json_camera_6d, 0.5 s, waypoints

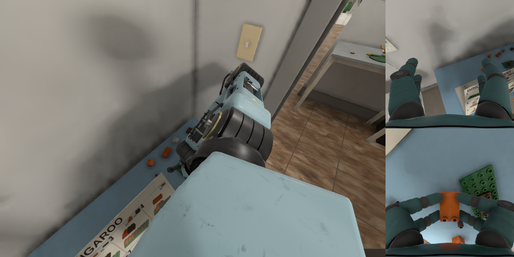R -19 229 703, 0 64 77, -30 -73 61, 20, tips 19 -18 107, 19 18 107, -19 20 109, -19 -21 109. L -435 291 114, -38 -18 91, 88 -37 29, 112, tips 19 66 131, 19 -66 131, -19 -66 131, -19 66 131. Base. Head -67 50. Camera 713, 0 -64 -76
{"right": {"position": [-0.019, 0.229, 0.703], "rotation": [-0.953, 0.235, -0.190, -0.302, -0.732, 0.611], "gripper": 0.020, "thumb": [0.019, -0.018, 0.107], "index": [0.019, 0.018, 0.107], "middle": [-0.019, 0.020, 0.109], "ring": [-0.019, -0.021, 0.109]}, "left": {"position": [-0.435, 0.291, 0.114], "rotation": [-0.279, -0.913, -0.298, 0.884, -0.366, 0.292], "gripper": 0.112, "thumb": [0.019, 0.066, 0.131], "index": [0.019, -0.066, 0.131], "middle": [-0.019, -0.066, 0.131], "ring": [-0.019, 0.066, 0.131]}, "base": [0.000, 0.000, 0.000], "head": [-1.165, 0.869]}

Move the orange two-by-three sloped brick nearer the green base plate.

{"right": {"position": [0.009, 0.267, 0.702], "rotation": [-1.000, 0.007, 0.002, -0.004, -0.767, 0.641], "gripper": 0.005, "thumb": [0.019, -0.009, 0.102], "index": [0.019, 0.003, 0.096], "middle": [-0.019, 0.004, 0.098], "ring": [-0.019, -0.005, 0.098]}, "left": {"position": [-0.435, 0.291, 0.114], "rotation": [-0.279, -0.913, -0.298, 0.884, -0.365, 0.293], "gripper": 0.112, "thumb": [0.019, 0.066, 0.131], "index": [0.019, -0.066, 0.131], "middle": [-0.019, -0.066, 0.131], "ring": [-0.019, 0.066, 0.131]}, "base": [0.000, 0.000, 0.000], "head": [-1.162, 0.869]}
